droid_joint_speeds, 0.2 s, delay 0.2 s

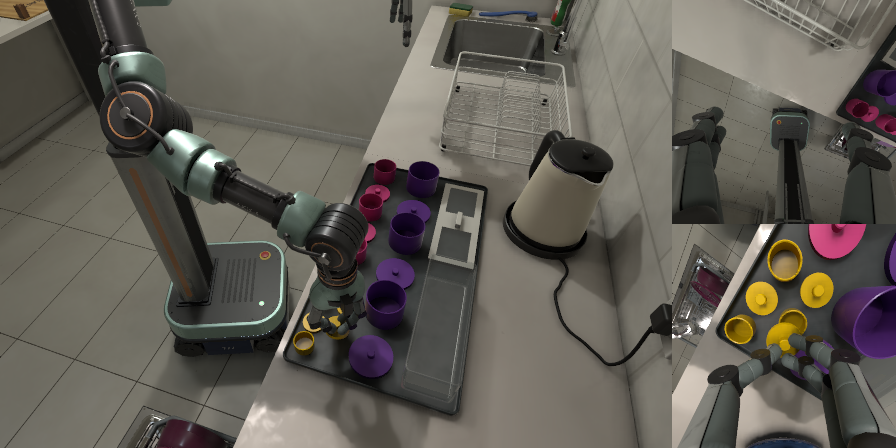R joints 12 48 54 48 -77 -45, 407 -634 69, 0 0 -100, 95 32 0, 2, tips 0 -11 145, 12 13 147, -12 4 145. L joints 49 -18 65 -13 -115 98, 618 88 291, 0 0 -100, 0 -100 0, 126, tips 0 75 145, 12 -74 147, -12 -74 147. Torso joints 944. Base. Camera 385 -1008 726, 4 68 -73, 100 -6 0

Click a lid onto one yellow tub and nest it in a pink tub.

[-0.01, -0.02, 0.07, -0.02, -0.03, 0.06, 1.00, 0.000, 0.000, 0.000, 0.000, 0.000, 0.000, 0.000, 0.000, 0.000, 0.00, 0.00, 0.01, 0.00, 0.00, 0.00, 0.00, 0.000, 0.000, 0.000, 0.000, 0.000, 0.000, 0.000, 0.000, 0.000, 0.000, 0.000, 0.000, 0.00]
